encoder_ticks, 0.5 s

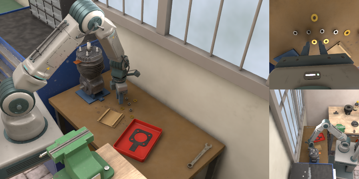R joints 8 44 19 112 -27 29 45, 525 59 27, 0 1 -100, -25 -97 -1, 31. Torso joints 502. Base. Camera -38 -881 943, 45 65 -61, 83 -56 2
2143,2548,2267,3323,1736,2373,2561,31,502,0,0,2048

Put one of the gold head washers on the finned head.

2133,2568,2252,3322,1728,2352,2567,31,502,0,0,2048
